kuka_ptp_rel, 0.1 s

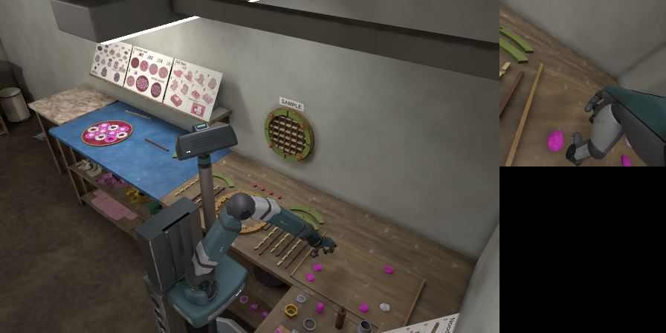R joints -62 24 112 7 0, 309 503 96, 0 0 -100, 47 88 0, 29, tips 16 16 107, 16 78 108, 7 43 74. Torso joints 514. Base. Camera 800 -524 1393, -54 60 -59, 74 67 -1

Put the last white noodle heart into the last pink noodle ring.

PTP_REL {A1 2.00, A2 1.94, A3 -2.66, A4 0.79, A5 -0.04}
